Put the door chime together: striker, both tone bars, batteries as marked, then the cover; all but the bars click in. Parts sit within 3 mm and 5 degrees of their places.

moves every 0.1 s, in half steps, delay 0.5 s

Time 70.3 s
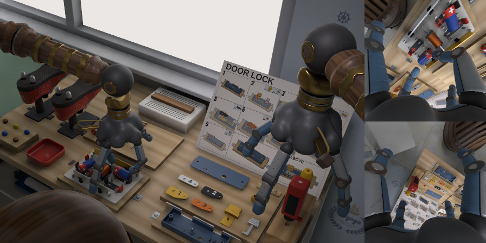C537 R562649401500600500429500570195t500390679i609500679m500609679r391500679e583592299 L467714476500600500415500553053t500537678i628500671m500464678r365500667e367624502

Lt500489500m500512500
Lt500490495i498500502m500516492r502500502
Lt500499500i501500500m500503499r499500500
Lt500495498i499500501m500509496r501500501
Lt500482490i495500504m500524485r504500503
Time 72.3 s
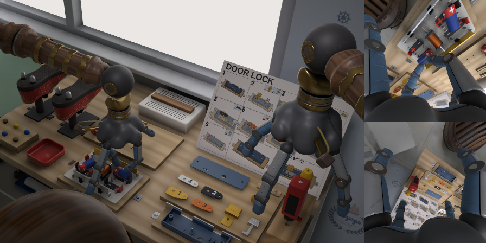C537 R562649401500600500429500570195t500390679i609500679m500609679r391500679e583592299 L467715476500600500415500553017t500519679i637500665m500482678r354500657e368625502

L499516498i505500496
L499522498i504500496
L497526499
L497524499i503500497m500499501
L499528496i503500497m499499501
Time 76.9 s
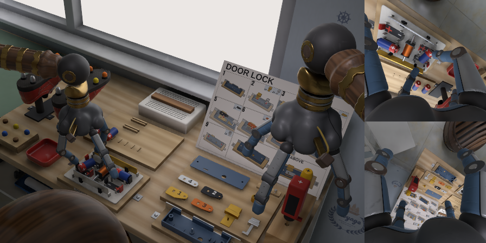C537 R562649401500600500429500570195t500390679i609500679m500609679r391500679e583592300 L439716487502600498427500431056t500538679i646500658m500462679r354500658e334633489

L499522498t500495500m500505500
L499522498t500495500
L499516498t500495500m500505500
Lt500501500m500505500
Lt500498499m500504498
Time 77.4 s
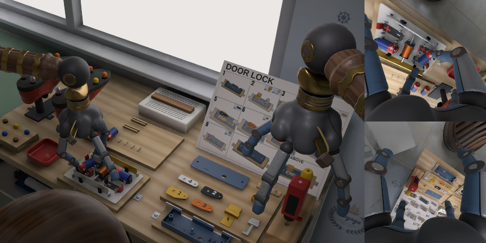C537 R562649401500600500429500570195t500390679i609500679m500609679r391500679e583592300 L439718486502600498428500431055t500537679i646500658m500462679r354500658e334634489

L499500496t500493496i496500503m500512494r505500504
Lt500486494i493500506m500519490r508500506
Lt500485494i492500506m500521490r508500506
Lt500486494i492500506r508500506
L499494498i492500506r508500506
L499486498i492500505r508500505
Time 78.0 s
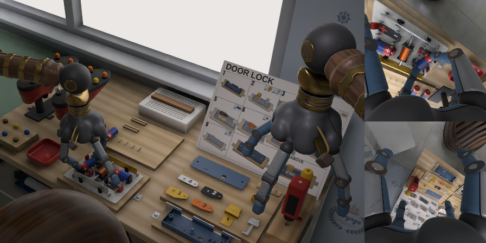C537 R562649401500600500429500571195t500390679i609500679m500609679r391500679e583592300 L439722487502600498428500431045t500532679i646500658m500467679r354500658e334636489

L499478498i492500505r508500505
L499468498i492500505r508500505e502478506
L499462498500508500500i492500505r508500505e504472507
L503460497499522498500i491500505r509500504e504472507
L507468496499532496500r508500504
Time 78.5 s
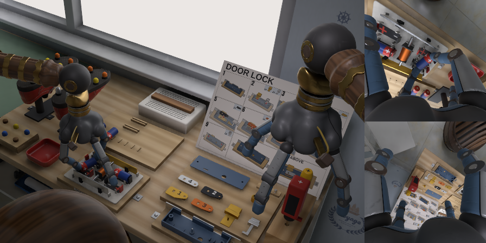C537 R562649401500600500429500570195t500390679i609500679m500609679r391500679e583592300 L439722486502600498428500431042t500530678i635500666m500468678r366500667e334636488

L509482495499534496500
L507492496499534496500i496500501r503500502
L505496496499534498500
L506496498499534498500
L506498498499532496500
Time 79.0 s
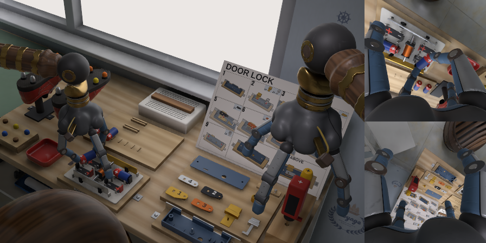C537 R562649401500600500429500570195t500390679i609500679m500609679r391500679e583592300 L439713486503600497421501439042t500530678i621500675m500468678r380500675e333629489

L504498499501532496500e505494503
L503498501501534496500
L503500503501534496500
L503502503501532496500
L503500503501532496500
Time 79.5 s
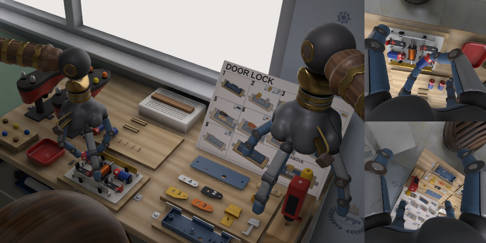C537 R562649401500600500429500571195t500390679i609500679m500609679r391500679e583592300 L441711486504600495406502466042t500530678i616500677m500468678r384500677e334628490

L502500506501534496500
L500502506501534496500e503498501
L500504506501532496500
L501504508501532496500
L499504509500532494500
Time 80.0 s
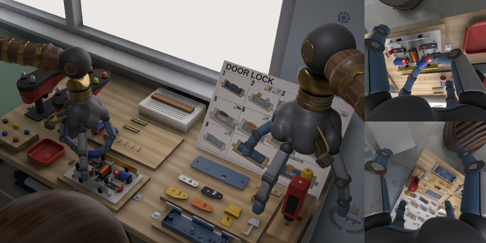C537 R562649401500600500429500570195t500390679i609500679m500609679r391500679e583592300 L443711487507600493400507501042t500530678i616500677m500468678r384500677e334628490

L499504511502532493500
L499504511503530495500e505496503
L500502506501522497500
L501500502501512497500
L500498500502506499500
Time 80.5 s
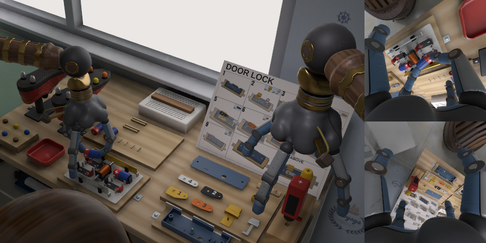C537 R562649401500600500429500571195t500390679i609500679m500609679r391500679e583592299 L443713489509599491406511533042t500530678i616500677m500468678r384500677e333628489

L499498498500502500500
hold
hold
hold
L499512496503498501500
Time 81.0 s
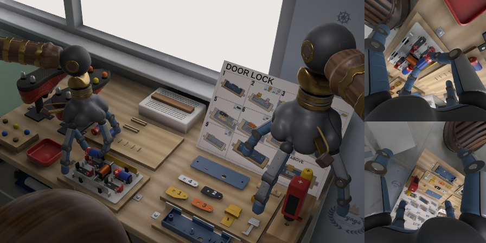C537 R562649401500600500429500570195t500390679i609500679m500609679r391500679e583592300 L443714491510599490416514552042t500530678i616500677m500468678r384500677e333628489

L499526496503498503500
L496520499503498503500
L494508502504498507500
L497504499509500514500
L505506494512500519500
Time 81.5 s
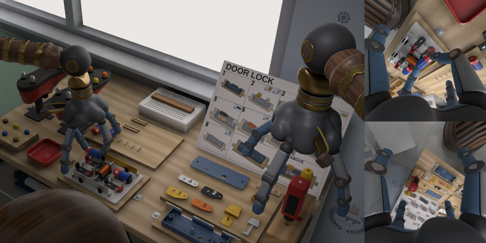C537 R562649401500600500429500570195t500390679i609500679m500609679r391500679e583592300 L443715491510599490416513552042t500530678i616500677m500468678r384500677e333628490

L508506493509500514500
L506506494
L501504496
hold
hold
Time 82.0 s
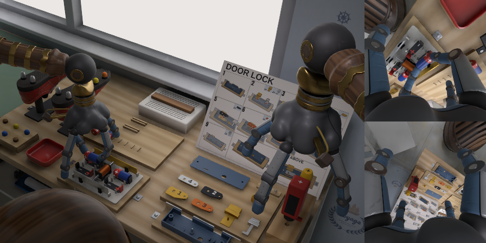C537 R561649401500600500429500571195t500390679i609500679m500609679r391500679e583592300 L442719492500600496414502552042t500530678i616500677m500468678r384500677e341627493

hold
Lt500489495m500515494
L501500496t500496498m500505498
Lt500501500m500499500
Lt500501500m500498500
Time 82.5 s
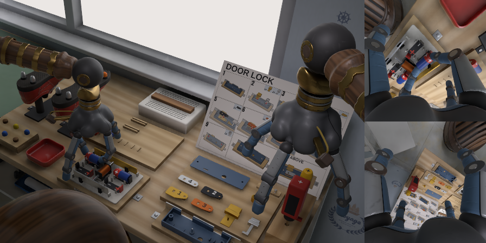C537 R561649401500600500429500570195t500390679i609500679m500609679r391500679e583592300 L443720491498600498414499552042t500531678i616500677m500469678r384500677e343627494

L499496496t500501499m500497500
L499492496t500501500m500496501
L497476497501500497500t500503500i502500499m500495501r498500499
L497464497t500503500e491480499
L497472499501500497500i510500495m500499500r490500495e496484499
Li519500490m500499500r483500490e503494501
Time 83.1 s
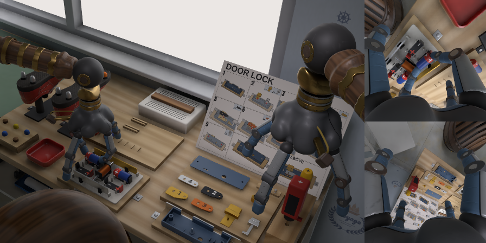C537 R562649401500600500429500570195t500390679i609500679m500609679r391500679e583592299 L443720491497600498414499552045t500534679i616500677m500469677r384500677e343627494

Li518500490r483500490
L499500498i515500490r484500489
Lt500498501i513500490m500501501r485500489
Lt500492501m500507501r490500492
Lt500488500m500511500
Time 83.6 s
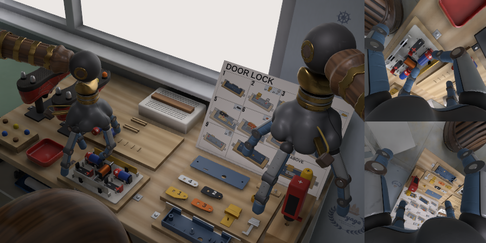C537 R562649401500600500429500571195t500390679i609500679m500609679r391500679e583592299 L443714491499600499414500552054t500537679i622500673m500464678r378500674e341623494

L499500498t500487500m500513500
Lt500494500m500513500
Lt500494500m500506500
Lt500498499m500502499
Lt500491496i498500501m500510495r503500502
